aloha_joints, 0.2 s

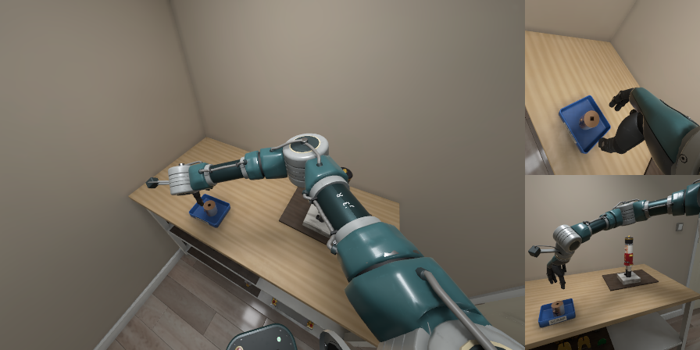R joints 84 6 -103 83 47 -78 98, 589 111 175, 0 0 -100, 98 -18 0, 64, tips 15 7 124, 24 86 125, 7 86 125, -10 40 66, -22 39 59. Torso joints 844. Base. Camera 133 -19 716, 67 -15 -72, -22 -97 0
[1.463, 0.108, -1.804, 1.452, 0.825, -1.359, 1.712, 0.67, 0.015, 0.007, 0.124, 0.024, 0.086, 0.125, 0.007, 0.086, 0.125, -0.010, 0.040, 0.066, -0.022, 0.039, 0.059, 0.844, 0.000, 0.000, 0.000]

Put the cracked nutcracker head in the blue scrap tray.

done
